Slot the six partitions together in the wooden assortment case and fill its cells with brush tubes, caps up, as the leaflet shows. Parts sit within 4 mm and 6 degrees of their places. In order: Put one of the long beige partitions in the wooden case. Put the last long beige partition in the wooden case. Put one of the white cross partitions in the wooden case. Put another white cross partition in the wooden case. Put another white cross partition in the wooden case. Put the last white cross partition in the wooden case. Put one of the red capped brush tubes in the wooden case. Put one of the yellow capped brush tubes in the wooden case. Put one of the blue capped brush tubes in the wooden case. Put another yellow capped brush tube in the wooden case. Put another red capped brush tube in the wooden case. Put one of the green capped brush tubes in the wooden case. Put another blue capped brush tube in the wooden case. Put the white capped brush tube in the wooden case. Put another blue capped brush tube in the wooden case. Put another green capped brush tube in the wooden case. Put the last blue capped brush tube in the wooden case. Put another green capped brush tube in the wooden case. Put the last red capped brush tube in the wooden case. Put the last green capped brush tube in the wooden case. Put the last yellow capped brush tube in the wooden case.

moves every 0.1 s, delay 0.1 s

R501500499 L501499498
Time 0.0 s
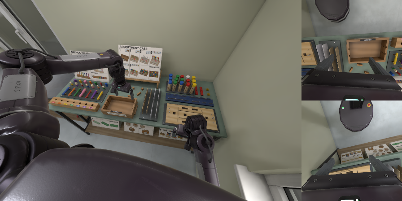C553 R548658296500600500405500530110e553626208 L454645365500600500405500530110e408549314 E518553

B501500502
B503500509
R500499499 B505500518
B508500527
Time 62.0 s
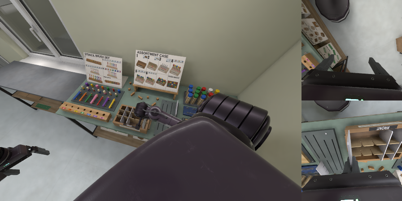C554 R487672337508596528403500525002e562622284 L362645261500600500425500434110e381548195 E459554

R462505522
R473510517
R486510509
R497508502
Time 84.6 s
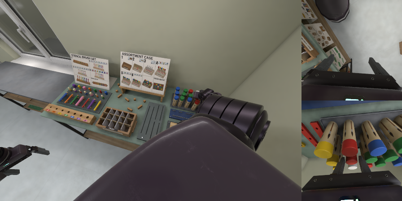C554 R601680388514582555403500526042e583612272 L361645261500600500425500434110e380548195 E459554

hold
R500499499
hold
hold
hold
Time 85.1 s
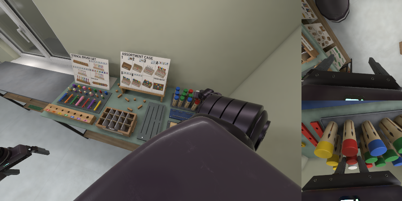C554 R601680388515582555403500526035e583612272 L361645261500600500425500434110e380548195 E459554

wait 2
R500491499
R500481499
R500468499
R501457499
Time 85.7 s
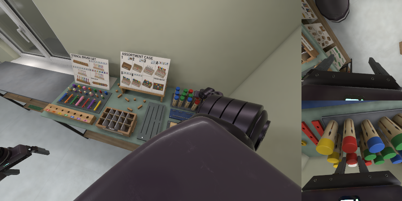C554 R601674387514583555403500526035e583612271 L361645261500600500425500434110e380548194 E459554

R501450499e503498503
R499449499e502498508
R495454499
R487462498
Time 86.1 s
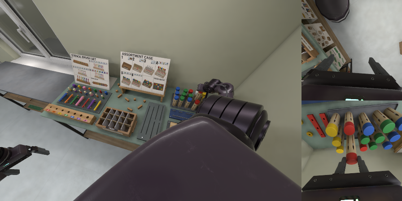C554 R601653387515582555403500526035e584612273 L361645261500600500425500434110e380548195 E459554

R472473496
R457483493
R449492492500498500500
R447497492501496500500
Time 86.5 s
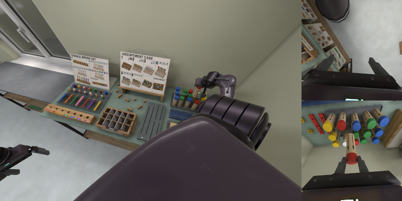C554 R586643385515582555403500525035e578616274 L361645261500600500425500434110e380548194 E459554

R447499491501495501500
R447499491500494501500
R447500492500492500500e493504501
R447500492500492500500e496502502
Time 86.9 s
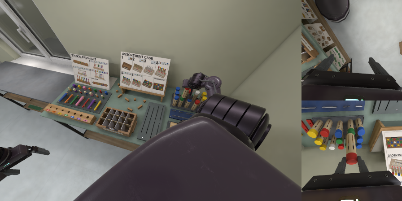C554 R563643382510582556401500517035e573618272 L361645261500600500425500434110e381548195 E459554

R447500491500492501500e495502503
R447499491500492501500e496501506
R447500492500492500500e498500509
R447499492500492500500e499500513
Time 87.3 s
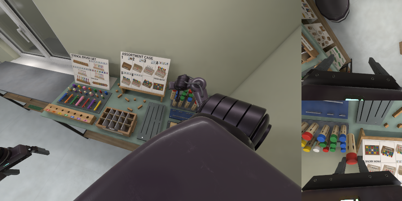C554 R542643378504582557400500507035e572619273 L361645261500600500425500434110e381548194 E459554

R447500491500492500500
R448500491500492500500
R448499492500492501500
R447499491500492501500
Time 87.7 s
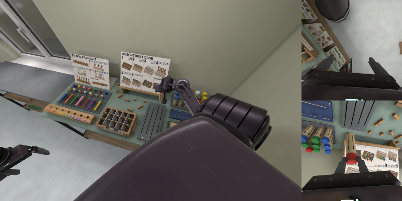C554 R518643375498582557400501495035e572618280 L362645261500600500425500434110e381548194 E459554

R447500491500492501500
R448500491500492501500
R448499491500492500500
R447499491500492500500
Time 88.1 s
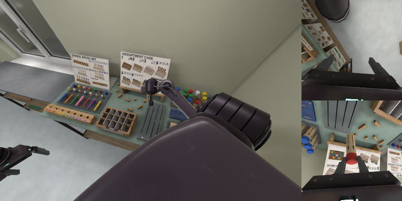C554 R491644371490582556402500482035e565618293 L362645260500600500425500434110e381548194 E459554

R447500492500492501500
R448500491500492501500
R448499491500492501500
R447499491500492501500
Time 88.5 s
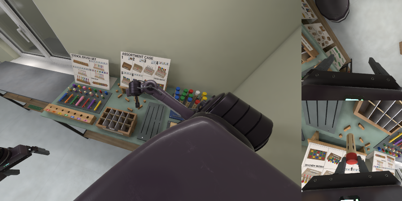C554 R470644367484582554404500472035e557617302 L362645260500600500425500434110e381548194 E459554

R447499491500492500500
R447499491500492500500e462490521
R448499491500492501500e462488519
R448499491500492501500
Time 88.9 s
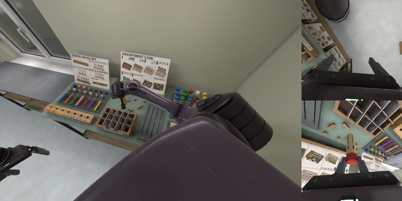C554 R446644364478582552408501461035e542614311 L362645260500600500425500434110e381548194 E459554

R448499490500493501500
R450498491500495501500
R457498492
R466498493499498501500
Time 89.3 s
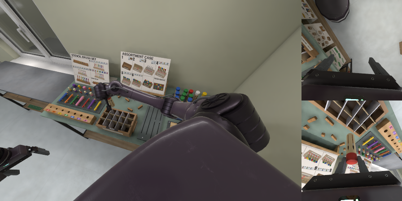C554 R423644360473582550412501452035e525608316 L362645260500600500425500434110e381548194 E459554

R479499495
R490499498
R497499499
hold
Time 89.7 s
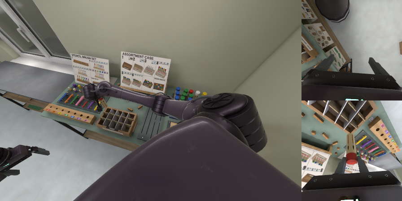C554 R412644358472582549413500450035e516605316 L362645260500600500425500434110e382548194 E459554

hold
hold
hold
hold
R503499500
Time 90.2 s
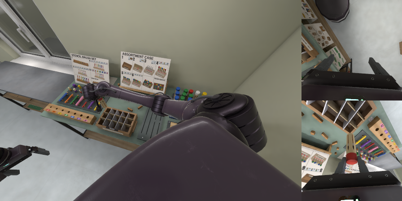C554 R411644358472582549413500450035e515605316 L362645260500600500425500434110e382548194 E459554

hold
R503499500
hold
R502499500
R502500500
R502507501
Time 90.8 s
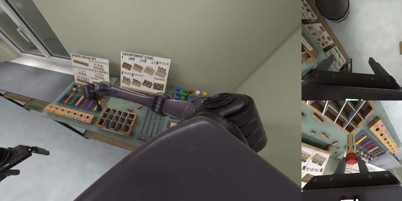C554 R412644358472582549413500450035e516605316 L362645260500600500425500434110e382548194 E459554

R502516501501500500500
R502528501
R502539501
R502547500e494497501
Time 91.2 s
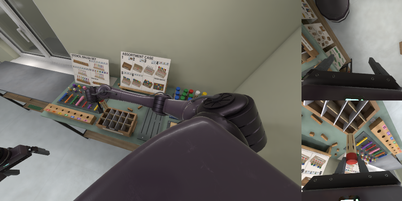C554 R412654359472582550413500450035e516604317 L362645260500600500425500434110e382548194 E459554

R502548499
R502542499
R502533499
R502521499
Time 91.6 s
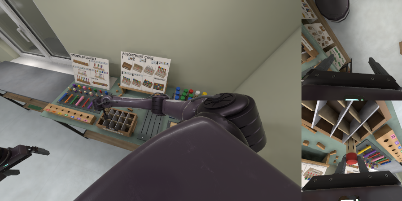C554 R412674359472582550413500450035e513604315 L362645260500600500425500434110e382548194 E459554

R502510499
R502503499
hold
hold
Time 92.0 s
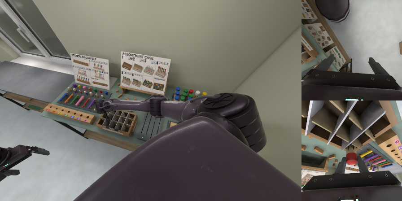C554 R412678359471582550413500450035e512604314 L362645260500600500425500434110e382548194 E459554

R502500500500500500510
R502500500500500500507
hold
hold
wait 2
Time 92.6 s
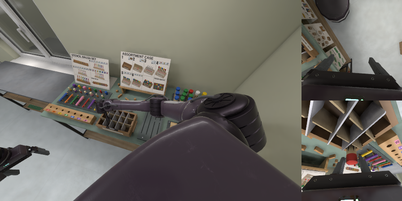C554 R412679359472582550413500450042e512604314 L362645260500600500425500434110e382548194 E459554

hold
hold
hold
R502491499
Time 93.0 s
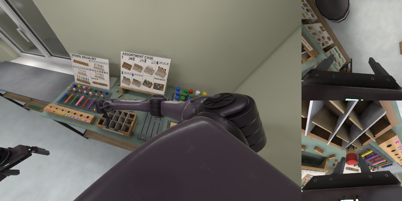C554 R412679359471582550413500450042e512604314 L362645260500600500425500434110e382548194 E459554

R502481500
R503468500
R506457500
R515453500e515500507
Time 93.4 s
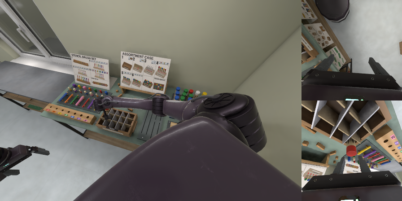C554 R413666359471582550413500450042e517605316 L362645260500600500425500434110e382548194 E459554

R525454501e520504505
R535460502e526509499
R544468503e530513494
R551477503499502500500e533514490
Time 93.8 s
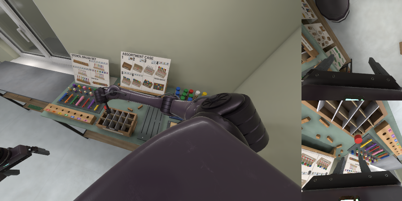C554 R427648359471582550413500450042e530609317 L362645260500600500425500434110e382548194 E459554

R554485504499503499500e533515485
R555491504500504499500
R556495503500506500500
R557498503500508500500
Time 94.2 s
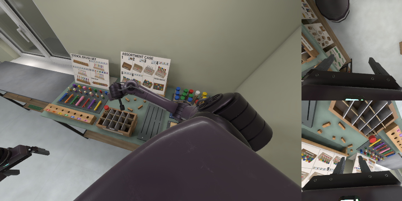C554 R450643361474582551411499455042e546615308 L362645260500600500425500434110e381548194 E459554

R557500504500509499500
R557501504500509499500
R557501504499509500500
R557500504499508500500
